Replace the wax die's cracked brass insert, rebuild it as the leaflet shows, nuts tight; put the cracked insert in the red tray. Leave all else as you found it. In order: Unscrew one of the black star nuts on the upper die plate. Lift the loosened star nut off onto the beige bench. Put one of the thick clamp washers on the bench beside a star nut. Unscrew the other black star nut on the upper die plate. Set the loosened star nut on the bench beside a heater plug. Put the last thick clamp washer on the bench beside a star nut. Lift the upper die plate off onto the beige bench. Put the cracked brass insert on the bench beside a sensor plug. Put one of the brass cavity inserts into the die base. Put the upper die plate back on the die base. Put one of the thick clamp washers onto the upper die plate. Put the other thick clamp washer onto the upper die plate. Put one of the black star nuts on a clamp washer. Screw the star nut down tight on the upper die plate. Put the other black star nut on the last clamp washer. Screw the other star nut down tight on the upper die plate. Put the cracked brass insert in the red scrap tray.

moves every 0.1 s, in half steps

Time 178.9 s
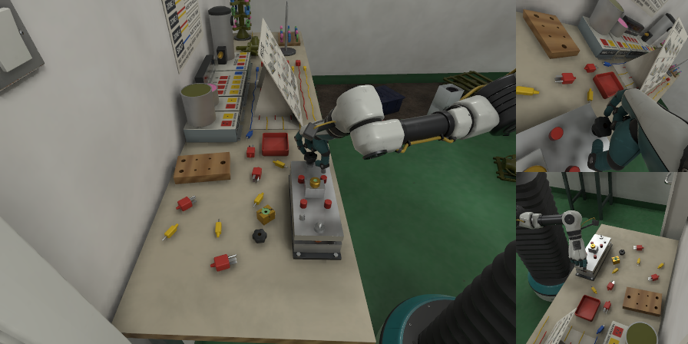C542 R531617390501600501441500580026t516517607i517575608m506543570r490541560l478540554e626573377

R500496497498366501500
R499494496498372501500m500500503r500500505l501499504
R498494494498388501500r500500502l500500502
R498494494498402501500m500500501
R498494494497414502500
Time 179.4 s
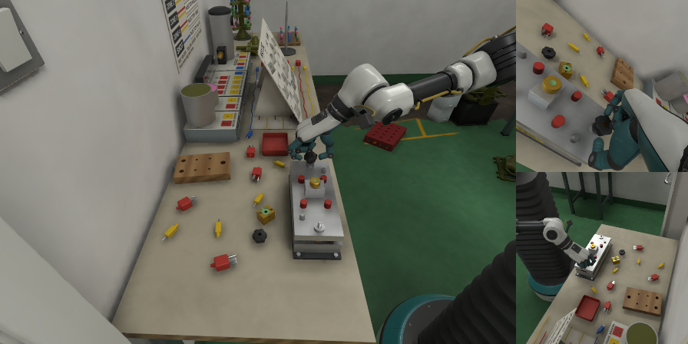C542 R531617390501600501400501495025t516519606i517575608m506543574r490540566l478539559e634559403

R498494497498418501500
R499494498497422500500
R498494497497422500500
R499496496498422501500t501504500i500495500
R499494496498418501500
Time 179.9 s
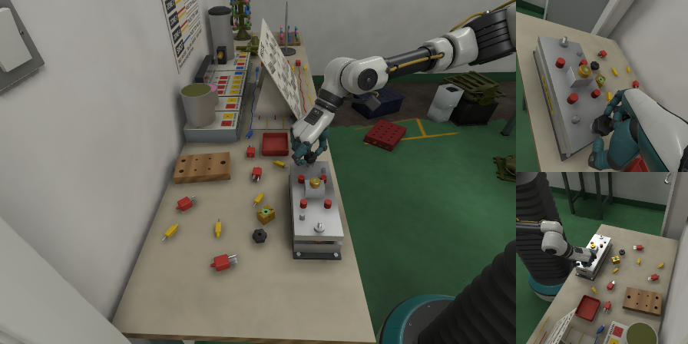C542 R530617390500600501424501435024t516520606i517574608m506543574r490540566l478539559e625551408

R499494496500416500500i500495500
R499494496499414498500i501495500
R501496494500412500500i500500499
R502496496500410500500t500502500i500501499
R505496496500434500500t500503500
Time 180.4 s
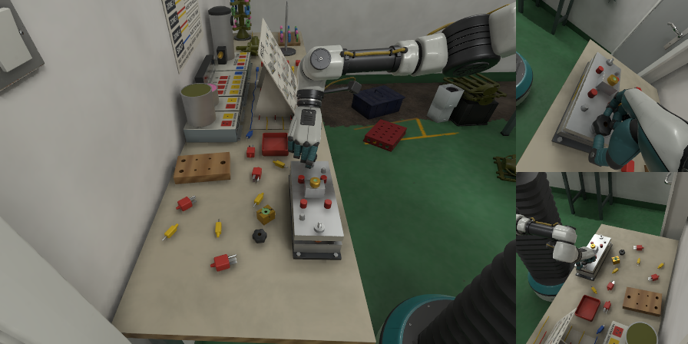C542 R530617389499600501486500401018t517524606i517571607m506543574r490540566l478539559e606551395

R503494498499496498500
R506496501502554499500t500502499i501496499m500500499
R506496501502586499500t500506498i501493498m500500497r500500497l501500498
R506494498500588500500t500508497i501491497
R503496500500588503500m500500497r500500497l501500497
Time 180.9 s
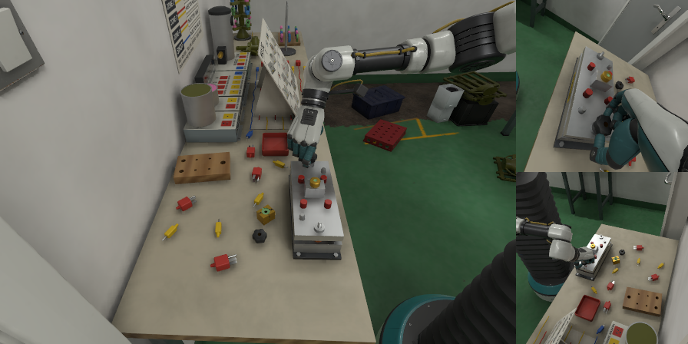C542 R530617389501600501455501411015t516526606i517569607m506543572r490540564l479539558e615551402

R502496499500586503500t501508498i501492498m500500497r500500497
R502494499500582503500t502508498m500500497l501500498
R502494499498578501500m500500497r500500497l500500498
R500496497500576503500m500500497r500500497l500500498
R502496496501578502500i501491497m500500497l500500498
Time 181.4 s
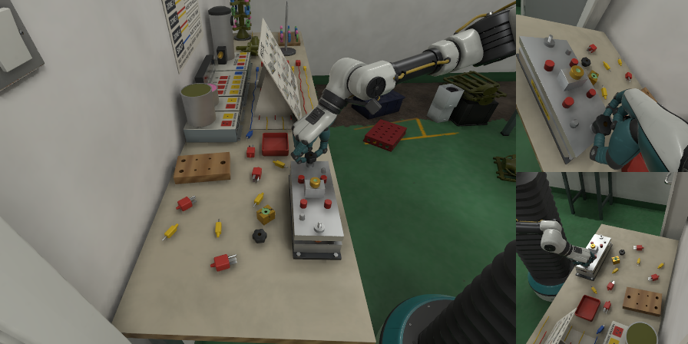C542 R531617390501600500409500458014t517527606i517569607m506543568r490540560l479540554e630552408

R502496496501580502500m500500497r500501497l500501498
R500496497500582500500
R500496497500594500500m500501498l500501498
R500496497500610500500
R502496496501624502500m500501498r499501499l500501499
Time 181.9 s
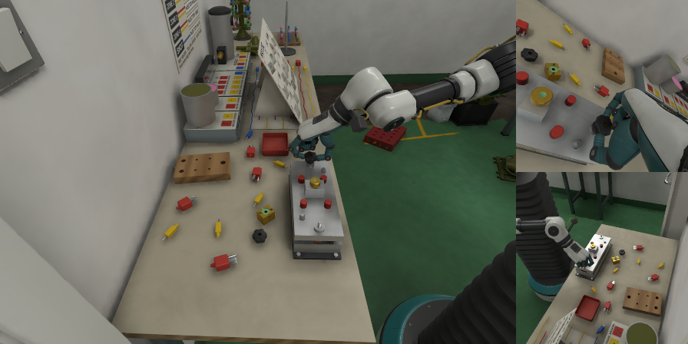C542 R531617390500600499405501532015t517526606i517568607m506544564r490541557l478541552e634566395

R500496497503630500500
R500498497502634499500
R500496497502634499500i501493497r500502499
R500496497502632499500
R500496497500634497500
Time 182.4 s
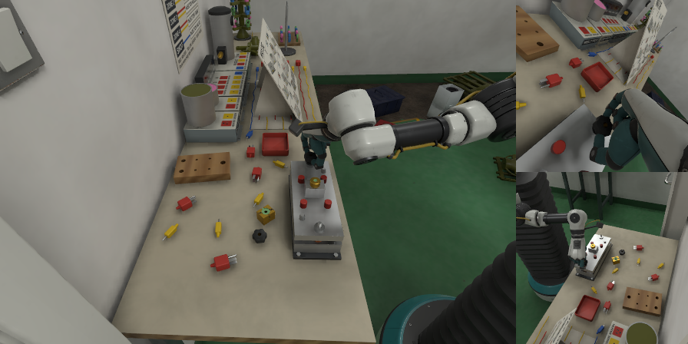C542 R531617389499600499485500599015t517526606i517567607m506545563r490543556l478542551e617573367

R500496497500604497500t501504499i501496499r500499500
Rt501500500i500499500
R503496500500488497500t501498500i500502500
R501496502500432497500t500495501i499504500
R502496503499392498500t500493500i499506500m500499503r500499502l500499501
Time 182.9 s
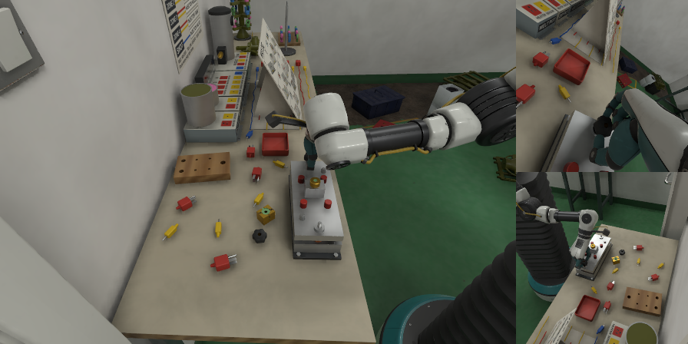C542 R531617389500600500513500599019t517524607i517570608m506545563r490542556l478542551e609570363

R504496502500374500500t499494500i499505500m500499506r500499504l500500503
R503498500500366500500t500497499m500500507l500499503
R500498497500366500500t500500499m500500506r500499506l501498506
R499496498500366500500t500501500m500500506
R500496497500368500500t500501500r500500504l500500503
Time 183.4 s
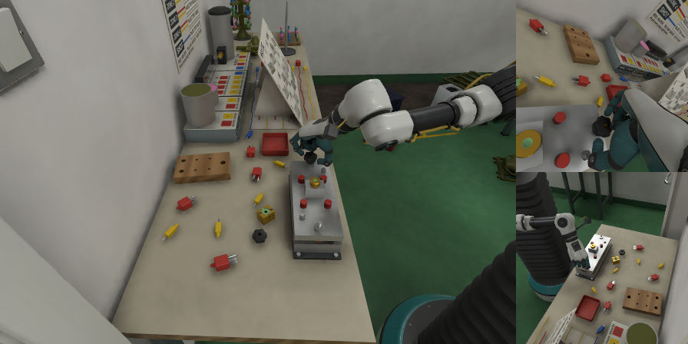C542 R531617390500600501418500558026t516519606i516575608m506544571r490540563l479539557e631570386

R499496496498378501500r500500502l500500502
R499496496497396500500m500500501r500500502
R498496497497408500500r500500502
R499496498497416500500
R499496498498420501500
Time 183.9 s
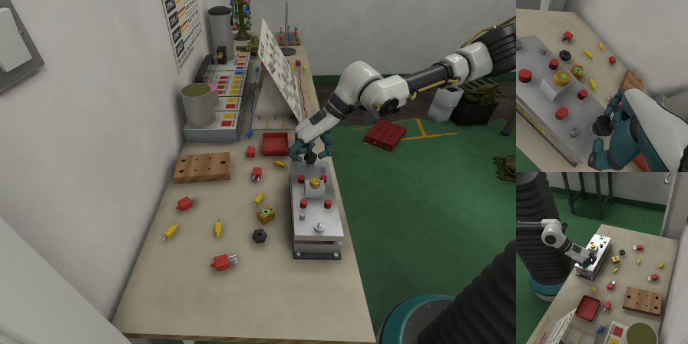C542 R531617389500600501403501475025t516519606i516575608m506544574r490540566l478539559e632556406

R499496498500422500500
R500496497499424498500t500502500i500497500
R499494496499420498500t501504500i501495500
R499494496497416500500i501495500
R499496496497414500500i501495500
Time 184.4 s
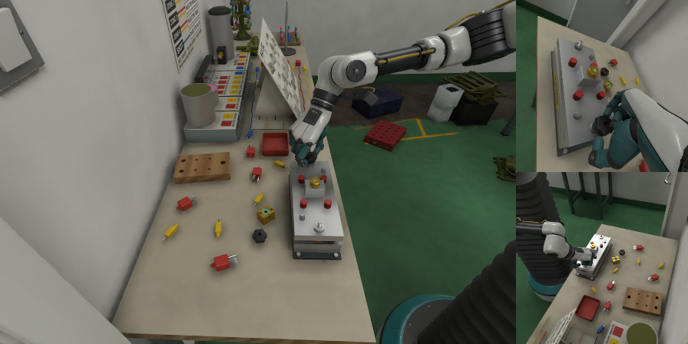C542 R530617389500600501438501421020t517522606i517571608m506544574r490540566l478539559e621551406

R499496496499412498500t500502500i500499500
R502496496500412500500t500503500
R502496496500412500500t500503500i500500499
R503494495500432500500t500503500
Rt500500499i501497499
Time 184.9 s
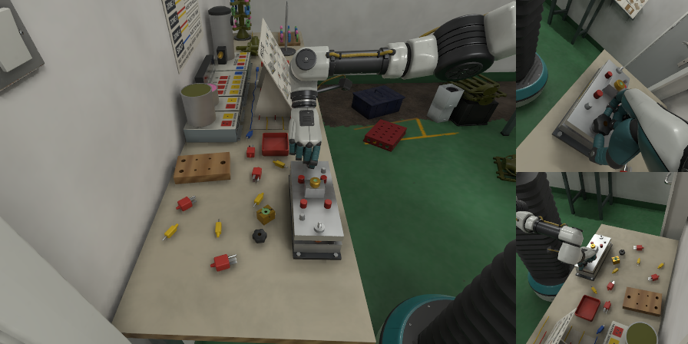C542 R530617389499600499504499400017t517525607i517570607m506544574r490540566l478539559e599550389

R506494498502490499500t500504498i501494498m500500498r500500498l501500498
Rt500508497i501491497m500500497r500500497
Rt500509497i501491497m500500497l501501497
R503496500503512500500t501510497i502491497m500500497r500500497
R503496500501542502500m500500497r500500497l501500498
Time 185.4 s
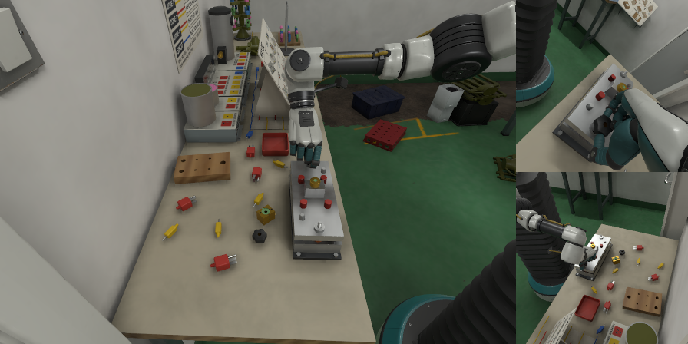C542 R530617389500600500506500400015t517525606i517568607m506544571r490540563l479540556e598550388

R504496502501572502500m500500497l500500498
R507494502500586500500m500500497r500500497l500500498
R506496501500588500500m500500497l500500498
R504496499498588501500
R504496499500586503500m500500497r500501497l500501498
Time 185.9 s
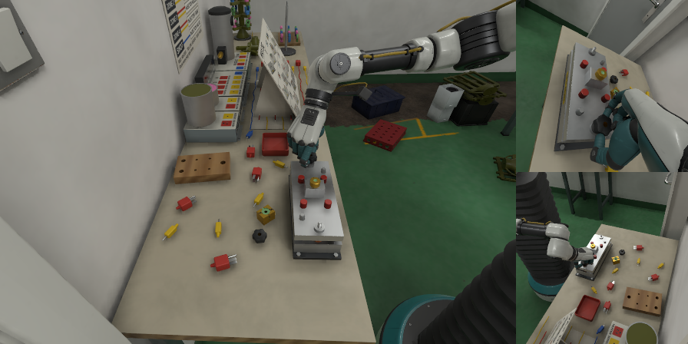C542 R530617389501600501444501417015t516526606i518568607m506544566r490540559l479540553e619551405

R504496499500582503500
R503496498500578503500
R503496498498576501500t503509497m500501498r499501499l500501499
R503496498498578501500
R503496498501582502500
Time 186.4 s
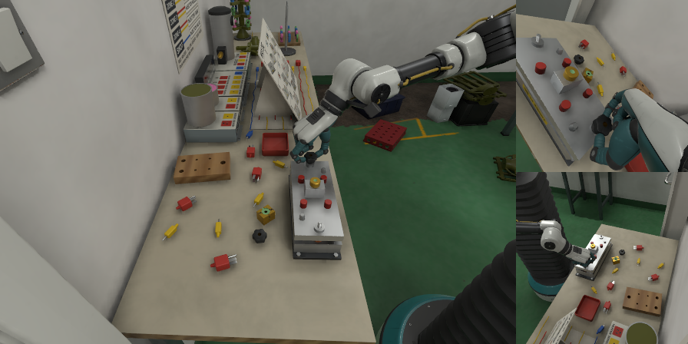C542 R531617390501600499405500469015t516526607i518568607m506545563r490541557l478541551e631554407

R502496496501584502500r500502499
R502496496503592500500
R502496496503608500500
R502496496503624500500
R502496496501632502500
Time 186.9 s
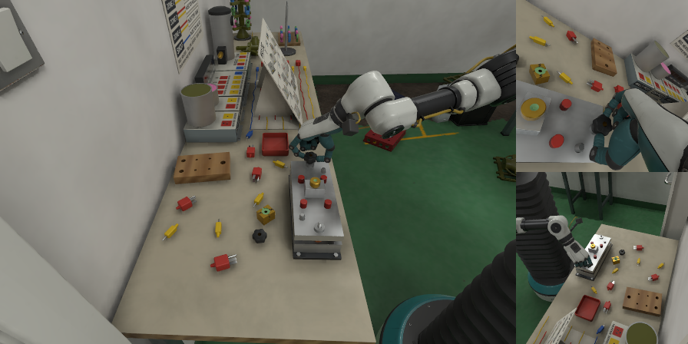C542 R531617390500600499413501549015t517526607i518568607m506545562r490543556l478542551e633569390

R501496494503632500500
R499496496502634499500
R499496496502634499500
R498496497502634499500
R498494497503610498500t501505498i500495498
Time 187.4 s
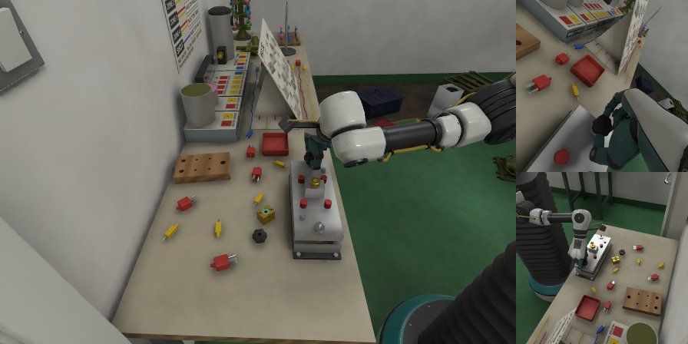C542 R532617389499600499505501600015t517526607i518567607m506545562r490543556l478542551e612571364

R499494498503560498500t500501500i500499500
R500494500502498499500t500498500i500502500
R501496502500438500500t500496500i500503500
R501496504500396500500t501493501i500505500m500499502r500499502l500499501
R502496503502374499500t500494500i499505500m500499506r500497503
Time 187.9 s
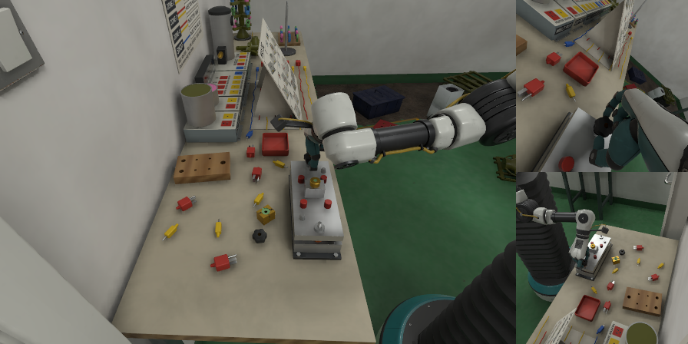C542 R531617389500600500496500600021t516522607i517571607m506544563r490543556l478541551e614572365

R503496500500366500500t500497499i499503500m500500507r500498506l501498505
R502496499500366500500t500500499m500501507r500500505l501499504
R499496498500366500500m500500506r500500504
R498496497498368501500l500500502
R498496497498376501500m500499503r500500502
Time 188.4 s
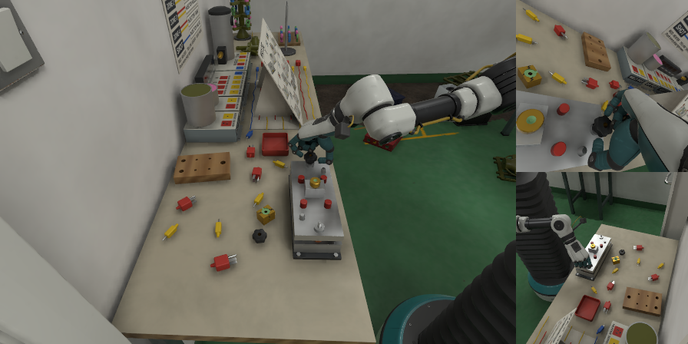C542 R531617390501600501409501541025t516519606i516574607m506544573r490541563l479540556e633568391

R499494498498394501500r500500502l500500502
R499494498498408501500r500500502
R498496497498416501500l500500502
R499496498498420501500r500499501
R499496498498422501500
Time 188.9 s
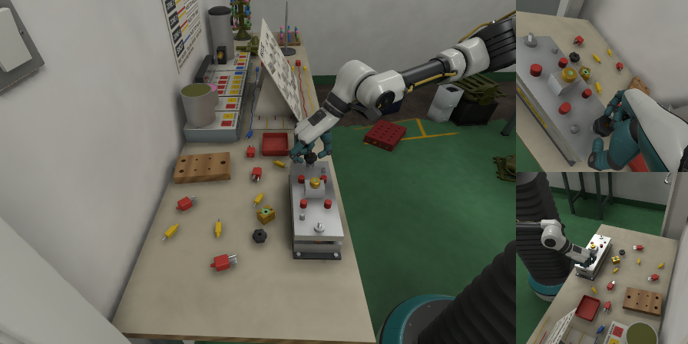C542 R531617389500600501407501464025t516519606i516574607m506543574r490541565l478540559e631554407

R499496498498424501500t500501500i500499500
R498496497499422498500t500505500i500495500
R499494498499418498500
R499494496499416498500i501495500
R500496497500414500500i500498500
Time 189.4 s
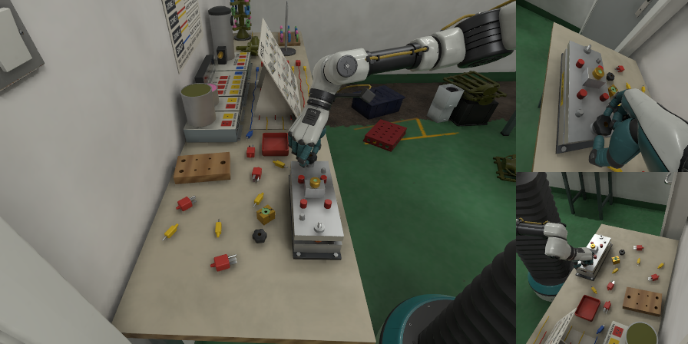C542 R530617389500600501449501414018t516523606i517570608m506543574r490540566l478540559e618551404

R501496494500410500500t501502500i500501500
R502496496500408500500t501502500i500501500
R502496496500450500500t501503500
R503496498500516500500t500500499i501497499
R507496502502570499500t500504498i501494498m500500498r500501498l501500499
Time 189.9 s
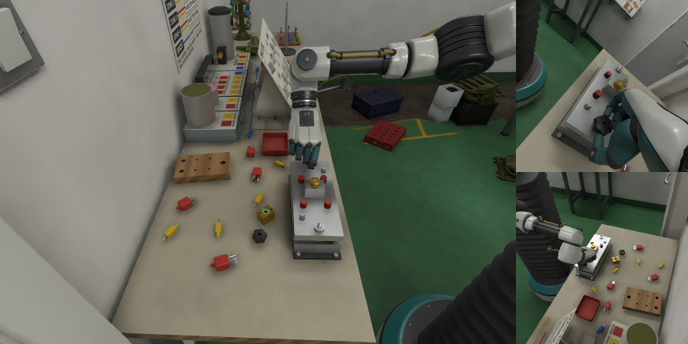C542 R529617389499600500493500400017t518525607i517570608m506543574r490540566l478540559e603551393

R508494501500588500500t500508497i501491497m500500497r500500497l501500497
R506494501500588500500i501491497m500500497
R503496500500588500500t501509498i501491497m500500497r500500497
R503496498500586500500t502508498m500500497r500500497l501500498
R503496498500582503500m500500497l501501498
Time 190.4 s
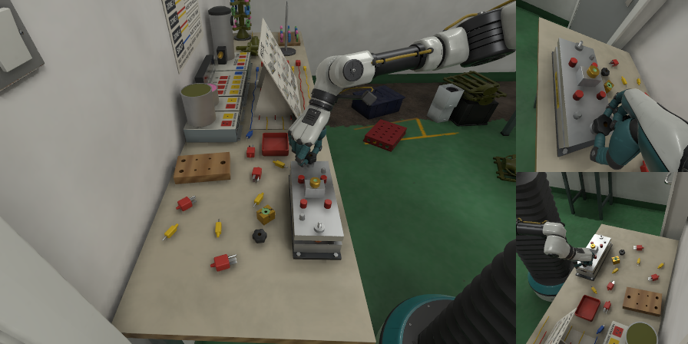C542 R530617389501600501429501430014t516526606i517569607m506543570r490540561l479540556e623551407

R503494498500576503500m500500497r500500497l500501498
R502496496500576503500m500500497l500500498
R502496496500580503500
R502496496500584503500m500500497r500501498l500501498
R502496496501584502500
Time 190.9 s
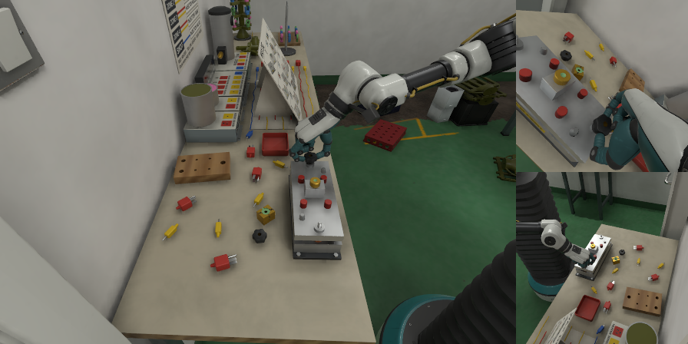C542 R531617390501600499401501488014t517526606i517568607m506543566r490540558l479540553e634557405

R502496496501598502500
R502496496503614500500m500501498r499501499l500501499
R502496496501628502500
R499496496503632500500
R499496496503634500500m500501500r500501499
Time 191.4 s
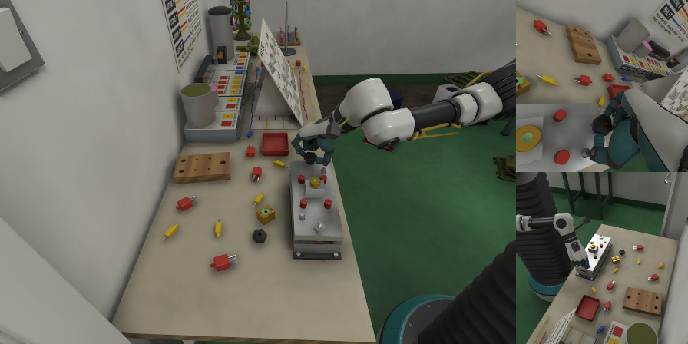C542 R531617389500600499432501573015t517526606i517568607m506544563r490542557l478542551e629572381

R499496496503634500500
R499496496503636500500
R499494496502632499500t502508497i501493497
R499494498502590499500t501503499i501497499
R500494500503536500500t500499500i500501500
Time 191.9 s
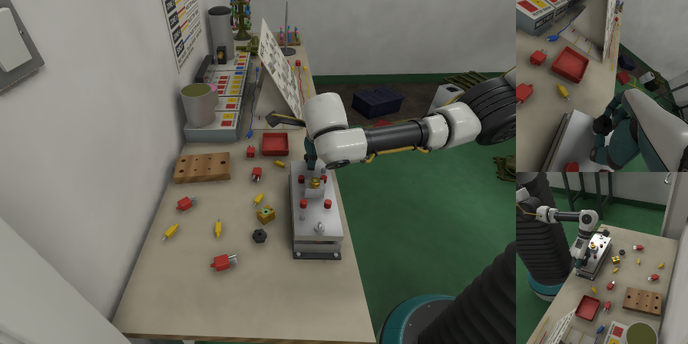C542 R531618389500600499528501596016t516526606i517568607m506545563r490542556l478542551e606568361

R501494502503468500500t500497500i500502500
R500496503502418499500t500495500i499504500
R501496504500384500500t500494500i499505500m500499504r500500503l500498502
R501496502501372502500m500500506r500499504l500499503
R503494500501368502500t500498500i500502500m500500506r500497505l501498505
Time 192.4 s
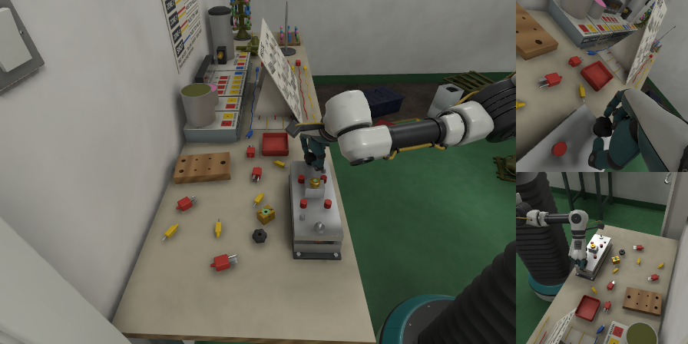C542 R531618389501600500465500594025t516519606i516574608m506544566r490542558l478541553e621573371

R500494500501366502500m500500506r500499506
R499494498498366501500m500499505l500500502
R498496497498372501500m500499504r500501503l500500502
R498496497498386501500r500500502
R498496497498402501500m500500501l500500502
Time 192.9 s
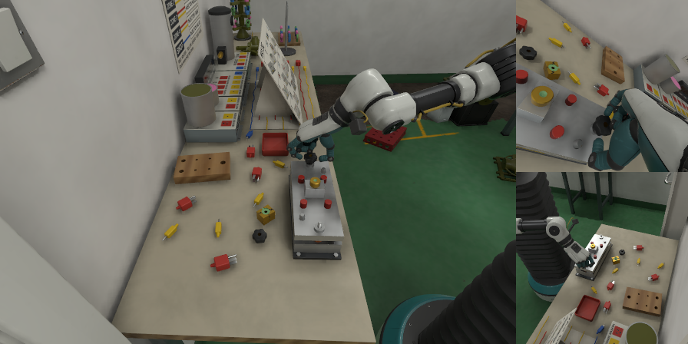C542 R531618390501600501401501514025t516519606i517575608m506544574r490541565l478540557e634563398

R498494497498412501500
R499494498497418500500r500500501l500500501
R499496498497420500500
R499496498497424500500
R499496498498424501500t501505500i501495500l501499501
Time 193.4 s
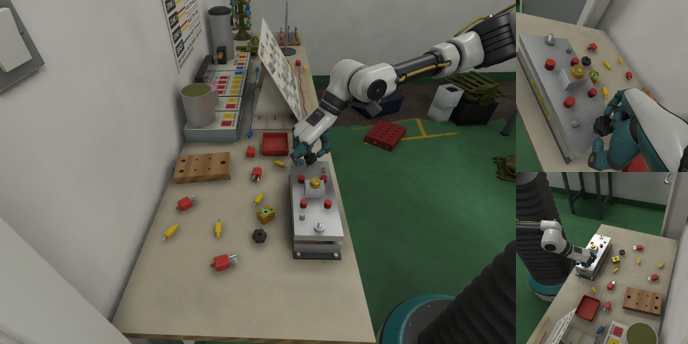C542 R531618389500600501415501448025t516519606i517575608m506544574r490540566l478540559e628552408

R499494498498420501500
R498494497500416500500i500495500
R499494496499414498500i499500500
R501496494499412498500
R502496496500410500500t500502500i500501500
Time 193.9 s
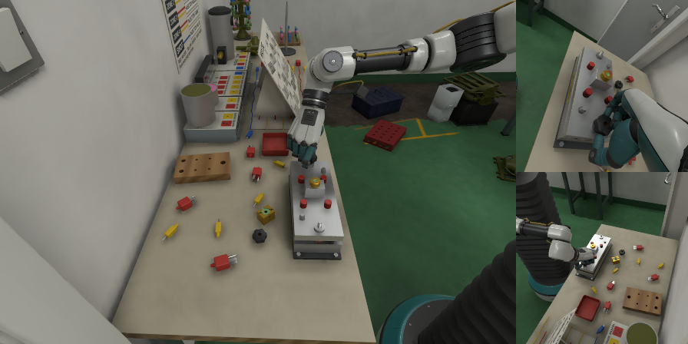C542 R530617389500600500468500405018t517524606i517571608m506544574r490540566l479539560e612552399

R503496495500414500500t500503500
R503494495500442500500t500503500
R503494495502474499500t500500499i501497499
Rt500504498i501494498m500500498r500500497l500500498
Rt500508497i501491497m500500497
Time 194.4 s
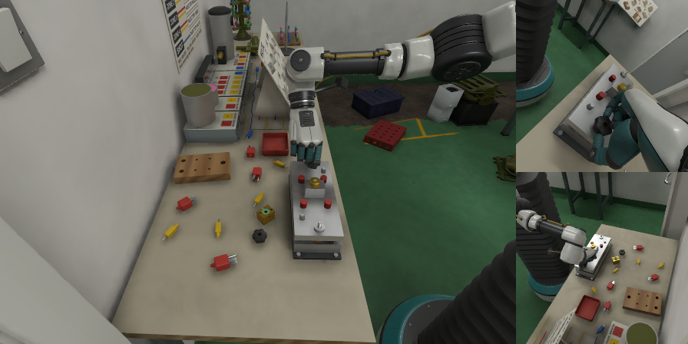C542 R530617389500600500508500400017t518525606i517569607m506544574r490540566l479539559e598549388

Rt500509497i501492497m500500497r500500497l501500497
R503496500502518499500t500510497i501492497m500500497r500500497l501501497
R501496502501552502500m500500497r500500497
R501496502501578502500m500500497r500500497l500500498
R504496502501588502500m500500497r500500497l500500498
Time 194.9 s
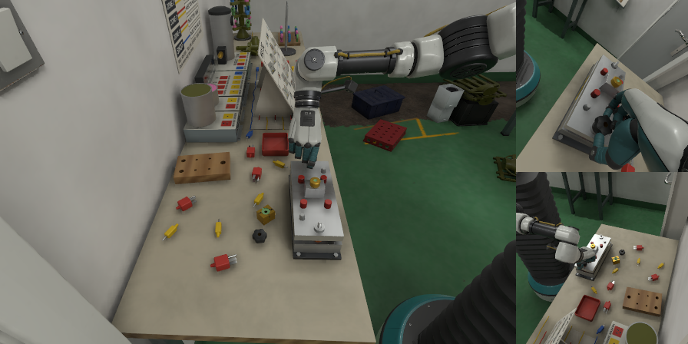C542 R530617389500600501480501402014t517526606i517568607m506544569r490540561l479540555e607552396

R503496500500590500500m500500497l500500498
R503496500498588501500m500500497r500501497l500501498
R502496499498584501500
R502496499498580501500m500500497l500501498
R502496499500578500500m500501498r500501498
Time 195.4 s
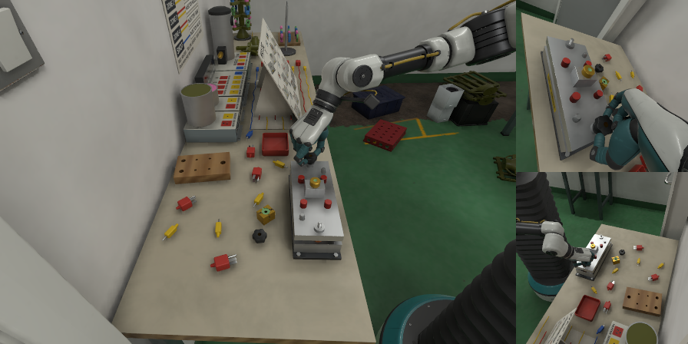C542 R531617389501600500421501439014t517527606i517568607m506544564r490541557l479541552e626551408

R502496499501576502500
R502496499501578502500
R502496499501582502500r499502499l500501499
R502496499500584500500
R502496499500596500500
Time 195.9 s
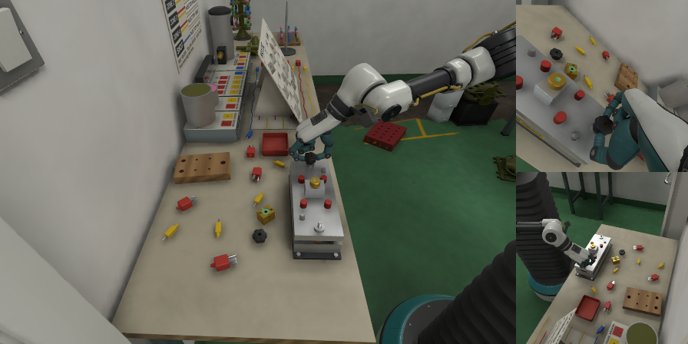C542 R531617389500600500400500501015t517527606i517568607m506545563r490543555l478542551e634560402

R502496499500612500500
R502496499501626502500
R502496499503632500500
R502496499502632499500
R502496499502632499500
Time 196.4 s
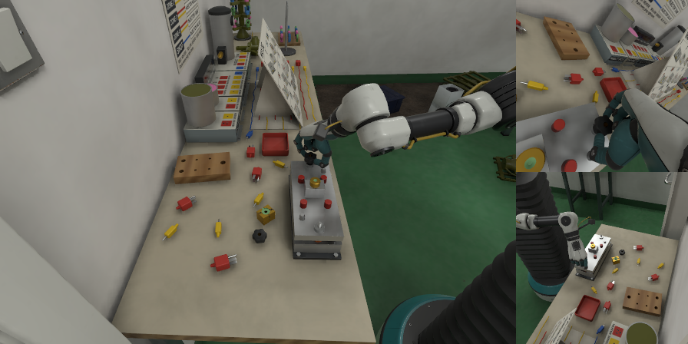C542 R531618389499600499448500585015t517526606i517568607m506545563r490543555l478542550e626573376

R502496499502634499500
R502496499500632497500t501508497
R502494499500596497500t501504499i501497499
R503494500500542497500t500499500i500501500
R504496502502476499500t500497500i500502500
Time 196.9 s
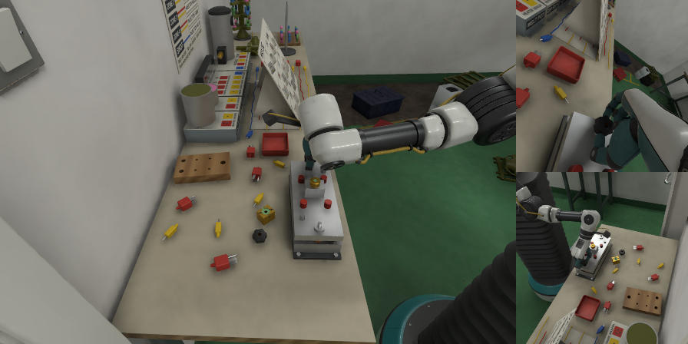C542 R531617389499600500530500595016t516526606i517569607m506545563r490543555l478542550e605568361

R504496502500422500500t500495500i499504500
R504498502500386500500t500494501i499505500m500499504r500499502l500499501
R502496503500370500500t499494500m500500506r500498506l501498505
R501498502500366500500t500498500m500500506r500498504l500498504
R500498500500364500500m500500506r500497504l501498506
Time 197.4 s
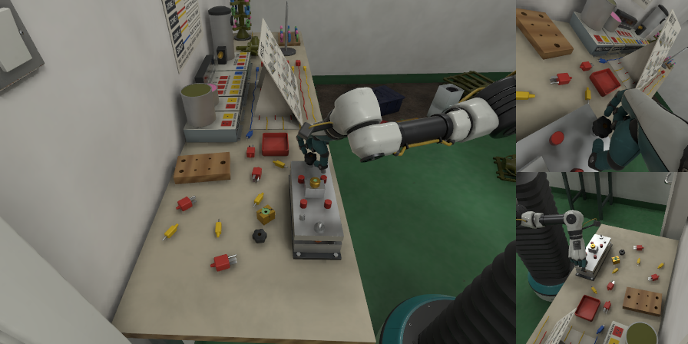C542 R531617390500600500448500585026t516518607i516574607m506544568r490541560l478540554e625573375

R499498498500366500500m500499505r500499505
R499496498500370500500m500499504l501500504
R500496497498382501500l501500502
R499496496498398501500m500500501r500500502l500500502
R499496496497412500500
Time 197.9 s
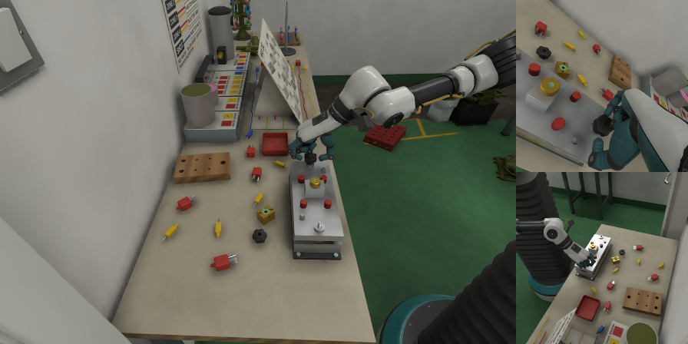C542 R531618389500600501400500500025t516519607i516574607m506543574r490540565l479539559e635560402

R498496497497418500500
R497496500497420500500
R497496500498422501500
R500496500500422500500t501504500i501495500
R500496497500422500500
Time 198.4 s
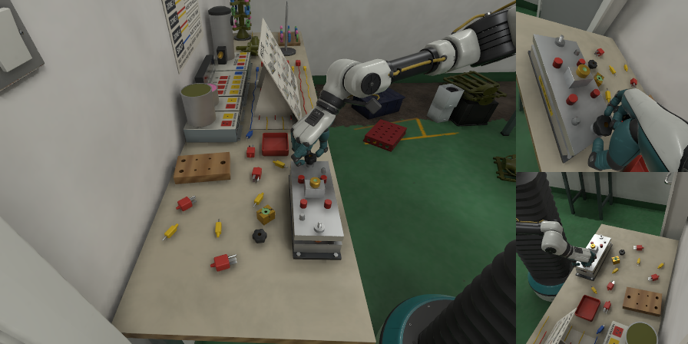C542 R531618389500600501421501438024t516520607i516574607m506544574r490540566l478539560e626551408

R500494497499418498500
R499494496499414498500t500502500
R499494496499412498500i499500500
R502496496500410500500t500503500
R502496496500418500500t500503500i500501500
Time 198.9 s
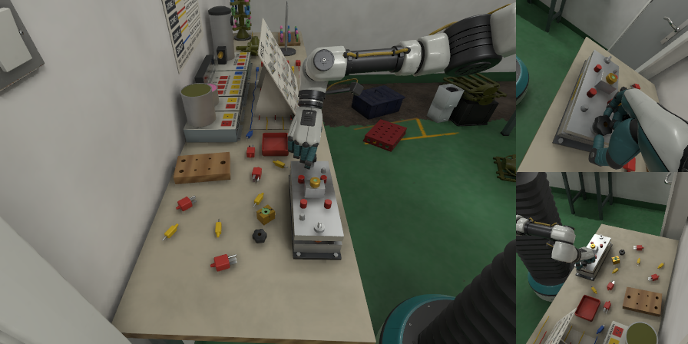C542 R530618389500600501481500402018t517524607i517571608m506544574r490540566l478539560e607552396

R502496496500470500500t500504500
R503496498502534499500t500501499i501496499l501500499
R507496502502578499500t500505498i501492498m500500497r500500497l501500497
R508496501500590500500t501508497i502490497
R504496499498588501500i501492497m500500497r500500497
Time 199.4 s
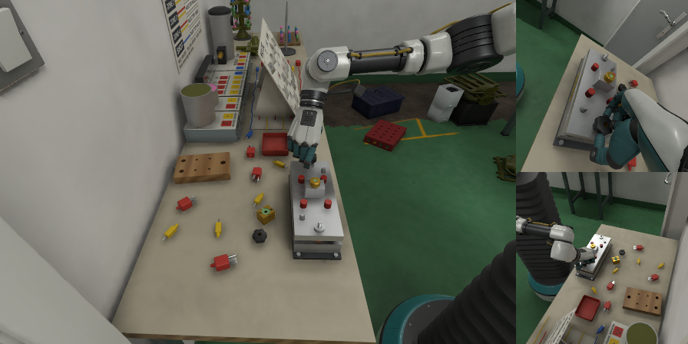C542 R530618389500600501461501408015t516526606i517568607m506544572r490540564l479539558e614552401

R502496499498588501500t501509497i501491497m500500497r500500497l501501497
R502496499498584501500t502508497m500500497
R503496498500580503500m500500497r500500497
R502494499500578503500m500500497r500501497l500500498
R502494499501580502500m500500497l500500498
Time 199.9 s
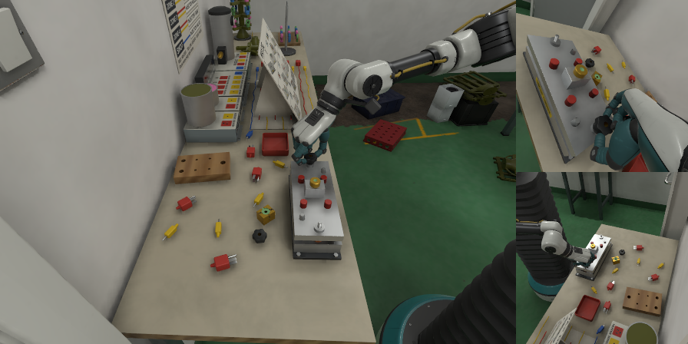C542 R531618389501600500412501453014t516527606i517568607m506544567r490540560l479540554e629552408

R500496497501582502500
R502496496501582502500m500500497r500501498l500501498
R502496496501588502500
R502496499501604502500
R502496499501620502500m500501499r500501499l500501499
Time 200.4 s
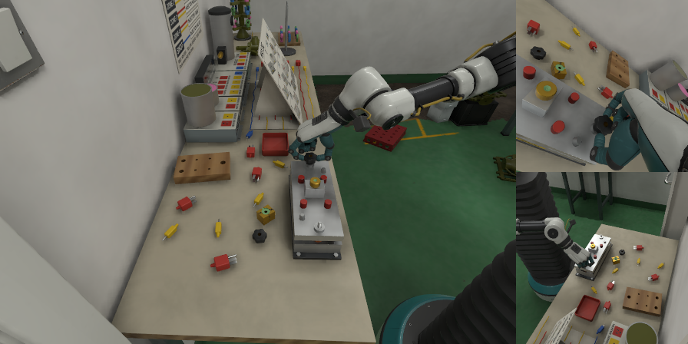C542 R531618390501600499403501523014t517526606i517568607m506544564r490541557l478541552e634564397

R500496497501630502500
R500496497503634500500
R500496497503636500500
R500496497503634500500
R500494497502634499500
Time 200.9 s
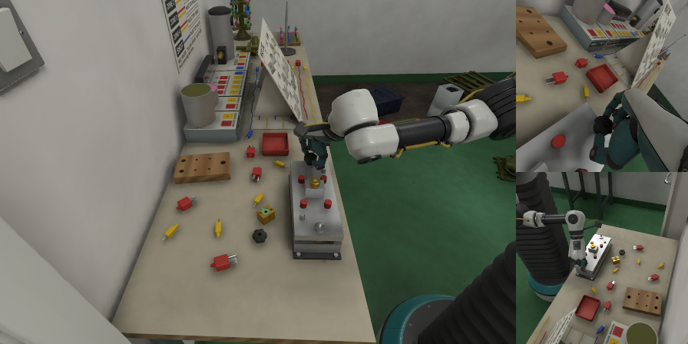C542 R531618389499600499476501597015t517526606i517568607m506545563r490542556l478542551e619573369

R500494497502622499500t500506498i501494498
R502494499503578498500t500502500i500498500
R501494502502516499500t500499500i500501500
R501494502500452500500t501496501i500503500
R502496503501406502500t500494499i499505499m500500501
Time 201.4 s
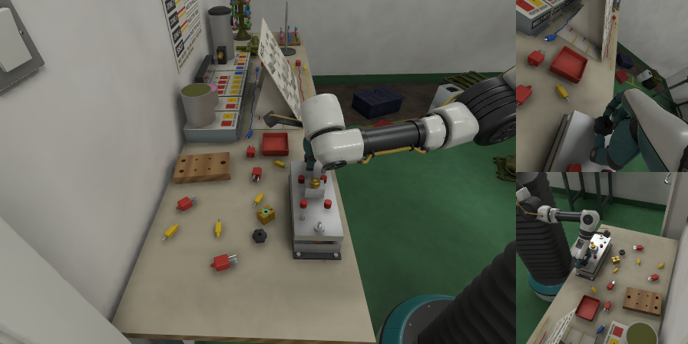C542 R531618389500600499519501598018t516524607i517570608m506545563r490542556l478542551e608569362

R502496503501378502500t500494500i499506500m500499505r500498503l500499501
R501496502501368502500i499504500m500500506r500498506l501498505
R500496500500366500500i500501500m500500506r500499505l500498504
R499496498500366500500m500500506r500500503
R499496498498368501500t500501500m500499505r500500502l501499503
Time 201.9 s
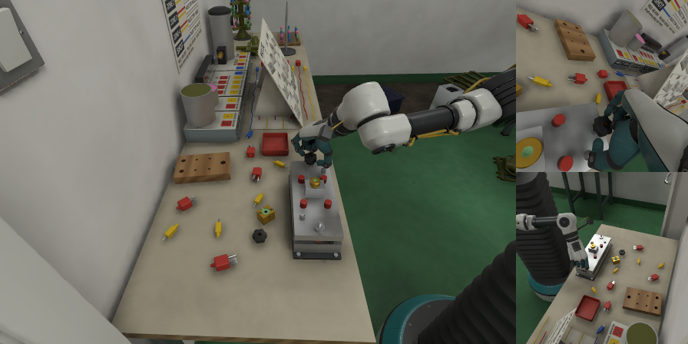C542 R531618390501600500423501564026t516519607i516575607m506544570r490540562l478539555e630571383

R498494497498374501500r500500502l501499503
R498494497498388501500m500500502
R498494497497406502500r500500502l500500502
R498496497497414502500r500500502
R499496498498420501500
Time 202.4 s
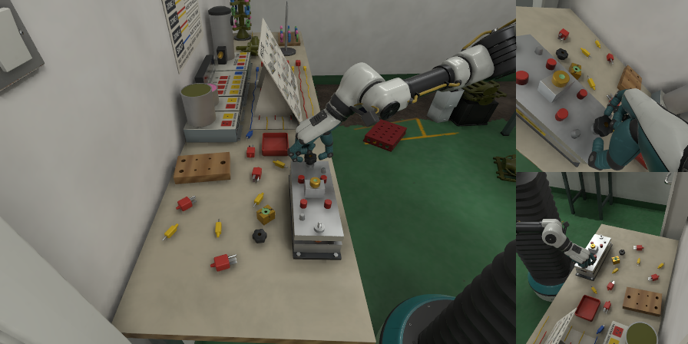C542 R531618389500600501402501480024t516520607i516574607m506544574r490540565l479539559e633557405

R497496500498422501500
R499496498499424498500
R499496498499422498500t500504500i500495500
R498494497499420498500
R498494497498416501500
